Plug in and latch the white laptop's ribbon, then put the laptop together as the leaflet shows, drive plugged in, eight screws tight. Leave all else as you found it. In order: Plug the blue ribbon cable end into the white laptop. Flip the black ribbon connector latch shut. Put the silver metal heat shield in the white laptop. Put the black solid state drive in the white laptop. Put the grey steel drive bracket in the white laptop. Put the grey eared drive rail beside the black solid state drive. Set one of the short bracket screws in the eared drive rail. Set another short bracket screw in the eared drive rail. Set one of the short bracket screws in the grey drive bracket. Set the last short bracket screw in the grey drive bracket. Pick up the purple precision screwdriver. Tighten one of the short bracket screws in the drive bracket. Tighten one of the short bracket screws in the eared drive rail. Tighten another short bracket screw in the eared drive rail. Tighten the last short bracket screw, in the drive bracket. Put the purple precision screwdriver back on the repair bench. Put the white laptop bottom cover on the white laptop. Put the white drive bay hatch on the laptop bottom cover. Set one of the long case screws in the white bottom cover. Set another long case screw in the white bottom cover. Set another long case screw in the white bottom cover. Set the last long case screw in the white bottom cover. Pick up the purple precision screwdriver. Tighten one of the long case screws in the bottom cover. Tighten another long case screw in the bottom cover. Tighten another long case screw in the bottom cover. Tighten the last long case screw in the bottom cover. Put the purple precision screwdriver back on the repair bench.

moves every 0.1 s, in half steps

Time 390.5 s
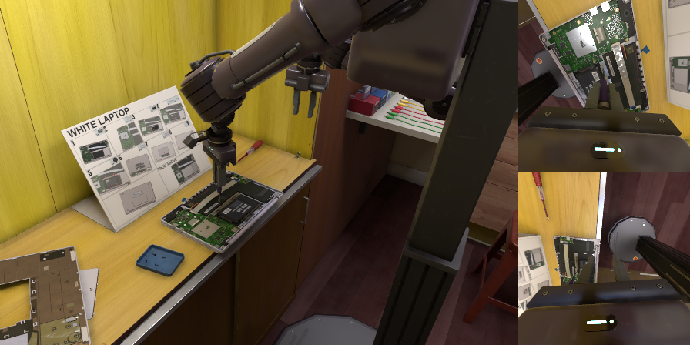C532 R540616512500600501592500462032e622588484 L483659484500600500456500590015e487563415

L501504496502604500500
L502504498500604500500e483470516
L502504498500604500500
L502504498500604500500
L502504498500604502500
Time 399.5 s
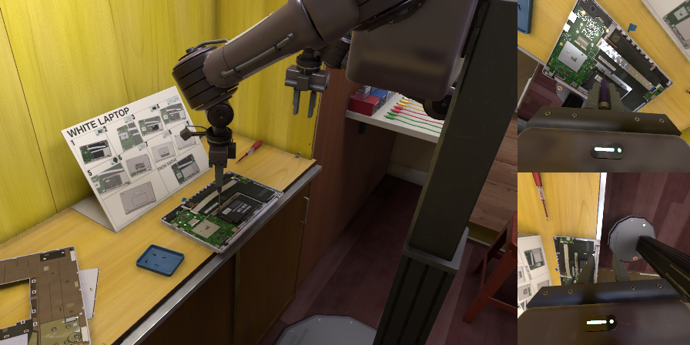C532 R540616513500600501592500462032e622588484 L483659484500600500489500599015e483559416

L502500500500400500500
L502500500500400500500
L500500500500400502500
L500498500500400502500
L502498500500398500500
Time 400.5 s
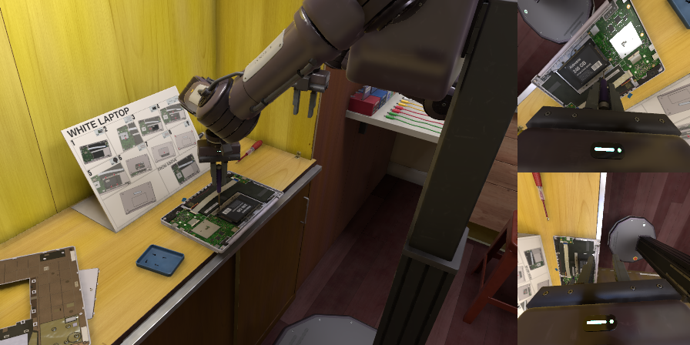C532 R540616512500600501592500462032e622588484 L482659484500600500403500476015e494571412

hold
hold
L502504498500544500500
L503504497500586500500e477476507
L503504497500602500500
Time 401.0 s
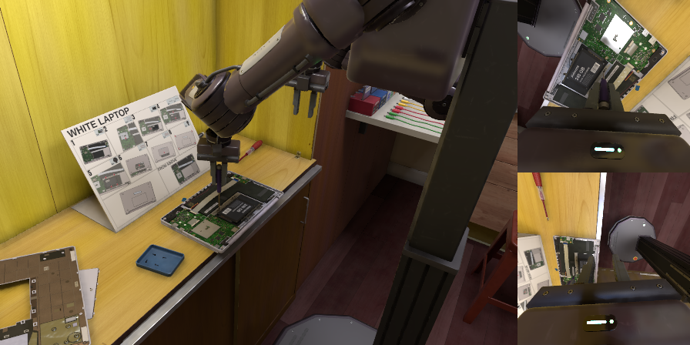C532 R540616512500600501592500462032e622588484 L482659485500600500401500515015e491569413

L503504497500604500500
L501504496500604500500
L501504496500606500500
L503504493500604500500
L503504493500604500500
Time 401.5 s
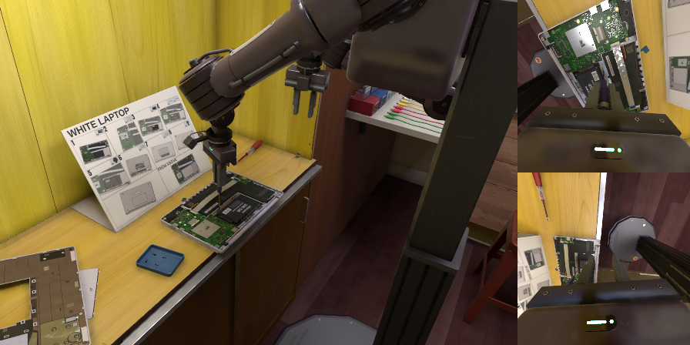C532 R540616513500600501592500462032e622588484 L483659484500600500456500590015e486563415

L501504494500604500500
L501504494500604500500
L501504494498604500500
L501504494498604500500
L501504494500604500500
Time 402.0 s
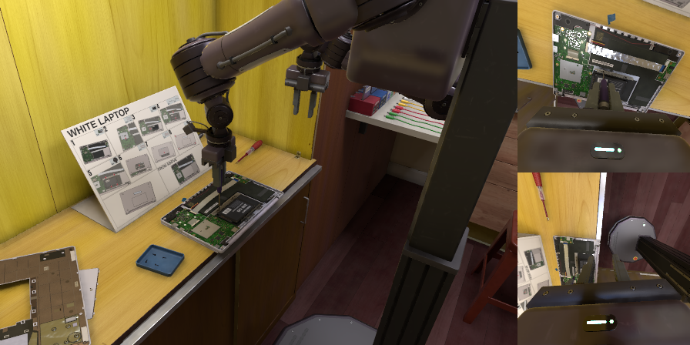C532 R540616513500600501592500462032e622588484 L483659484501600500548500588015e482556418

L501504494500604500500
L501504496500604502500e490468522
L499504496500604502500
L499504496500604500500
L499504496498604500500
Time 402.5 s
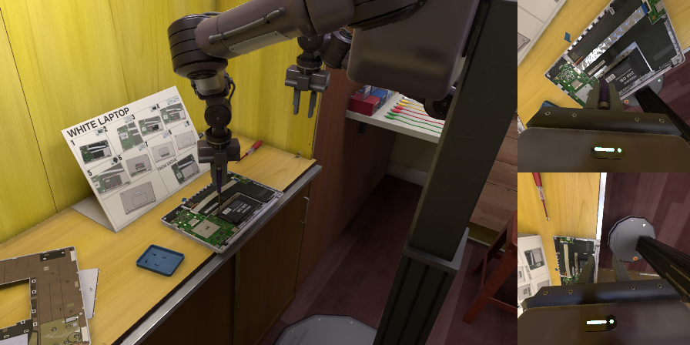C532 R540616512500600501592500462032e622587484 L482659484500600500598500521015e479548423

L499504496498606500500
L499504496500604500500
L499504496500604500500
L501504496500604500500e501484516
L501504496500604500500
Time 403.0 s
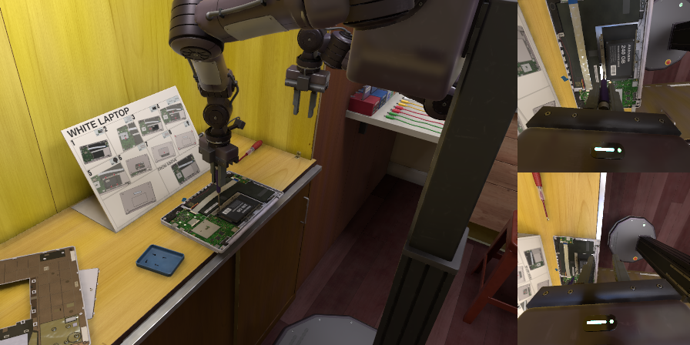C532 R540616513500600501592500462032e622588484 L482659484500600500566500425015e479541428

L501504496500598500500
L499498496500562500500
L501494494500516500500
L501494494500462500500
L501496496500422500500
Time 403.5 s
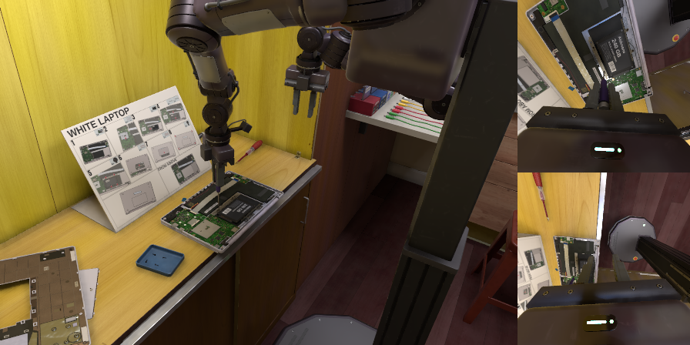C532 R540616513500600501592500462032e622588484 L482659484500600500555500416015e478538429

L503498495500404500500
L501498496500400500500
L502500498500400500500
L502500498500398500500
L503500497500398500500
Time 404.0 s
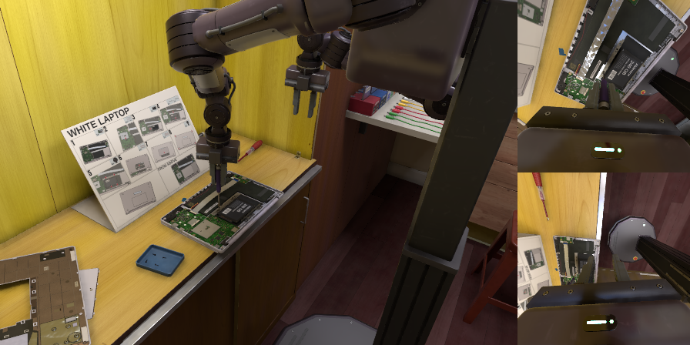C532 R540616513500600501592500462032e622588484 L482659484501600500600499496015e479546423

L503500497500400500500
L504500499500400500500
L502498500498400502500
L502498500498400500500
L504500499500400500500
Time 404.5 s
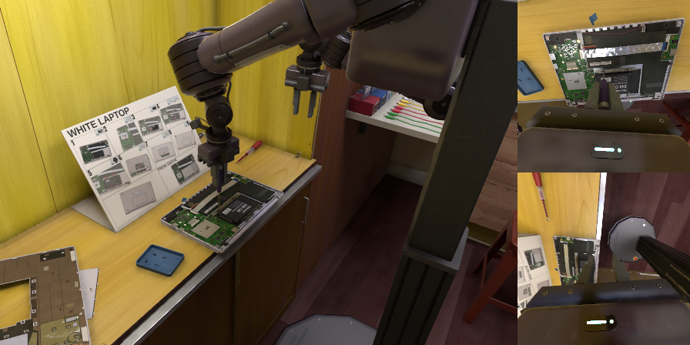C532 R540616513500600501592500462032e622588484 L482659484500600500561500579015e481554419

L502500500500398502500
L502498500500398502500
L502498500500400500500e511518494
L502500500500400500500
L502500502500400500500
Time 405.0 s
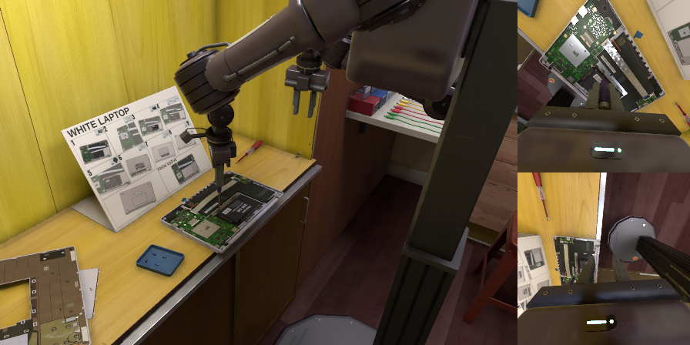C532 R540616513500600501592500462032e622588484 L483659484500600500470500596015e484560416

L502500500500398500500
L502498500500398500500
L502498500500400500500
L502498500500400502500
L500500500500398502500
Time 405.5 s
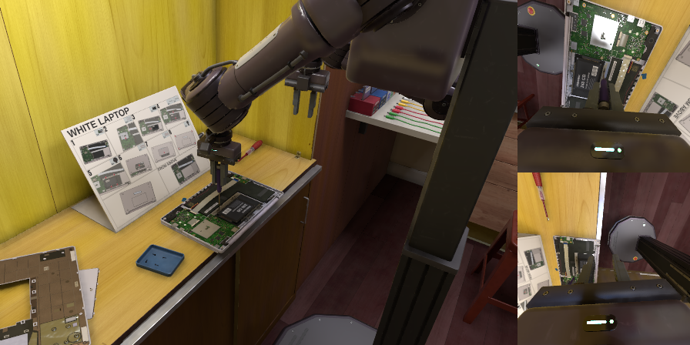C532 R540616513500600501592500462032e622588484 L483659484500600500408500540015e489567413

L500500500500398500500
L500500500500406500500
L500502498500442500500
L502504498
L502504498
